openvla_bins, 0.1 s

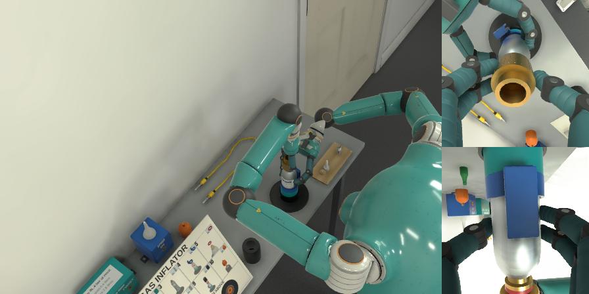R 235 100 1804, -52 85 -5, 78 45 -44, 41, tips 0 -29 145, 12 30 146, -12 29 147. L 223 47 1719, 11 59 80, 11 79 -60, 34, tips 0 26 145, 12 -24 146, -12 -26 146. Base. Camera 1637, -11 -60 -80

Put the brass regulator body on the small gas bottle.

128 128 128 128 128 128 53 128 128 128 128 128 128 128 128 128 128 128 128 131 149 154 37 128 128 128 128 128 128 128 128 128 128 128 128
